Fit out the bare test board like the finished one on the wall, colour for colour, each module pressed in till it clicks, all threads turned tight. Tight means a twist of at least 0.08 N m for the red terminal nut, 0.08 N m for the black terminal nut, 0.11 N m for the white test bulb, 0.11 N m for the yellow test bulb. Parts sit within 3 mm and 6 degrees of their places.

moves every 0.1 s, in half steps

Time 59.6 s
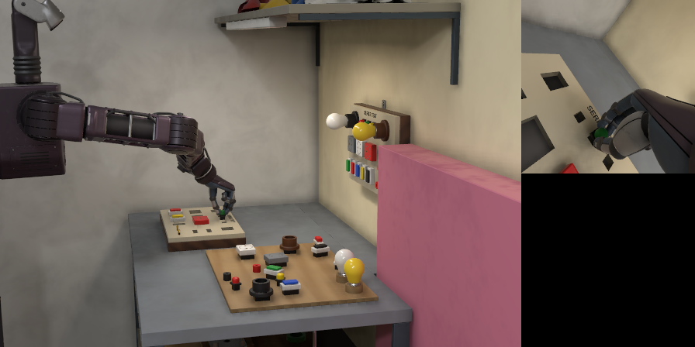C511 R472627776503600502585496553009t513527605i520549606m505548606r492536548l481535544e451561696

hold
Rt501509497i499496498
Rt501510497m499495498l501500499
Rm499494498
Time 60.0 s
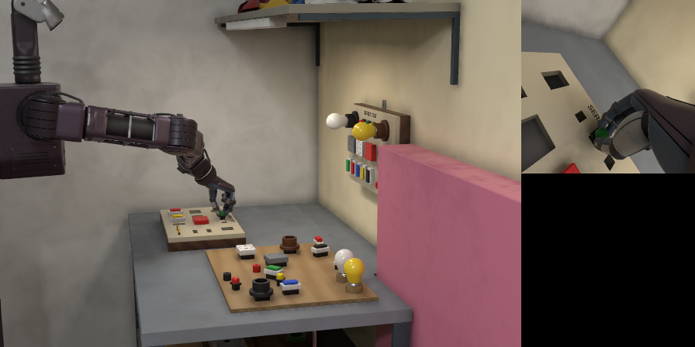C511 R472628776503600502585496553009t512527604i520549605m505548605r492536548l482535544e450561696

R497506494r500500499l500500499
R497514494
R495524493
R495530493
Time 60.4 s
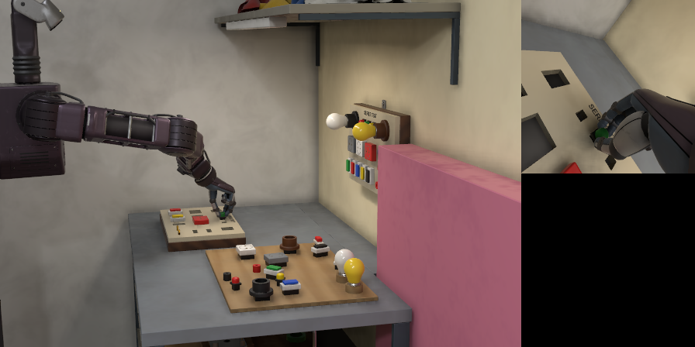C511 R472629776504600503585495553009t512527604i520549605m505548605r492536547l481535543e450562696

R493536491
R492538489i499495499
R492544487
R492546489
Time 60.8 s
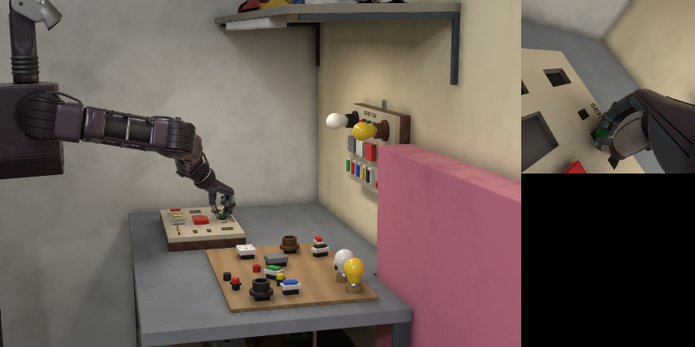C511 R472630776505600504584493553008t512527604i520548605m504548605r492536547l481535543e450564696

R492544489
R495530491e492512517
R497516492e496500513
R497510494e495498511
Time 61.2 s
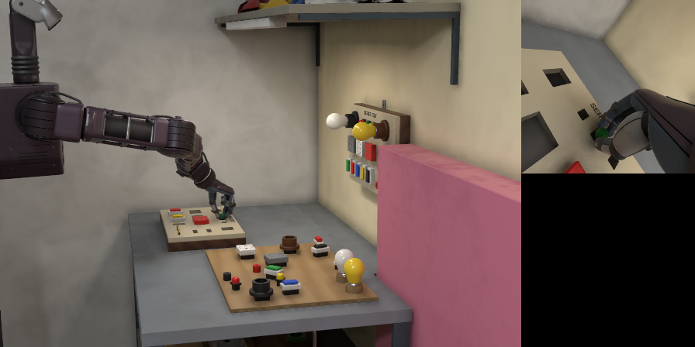C511 R472630776504600503585495553008t512527604i520548605m504547605r492536547l481535543e450563696

R497504494
hold
hold
R497502492t501508498i499497499m500496499
R497500492t500503499i500499499m500499499
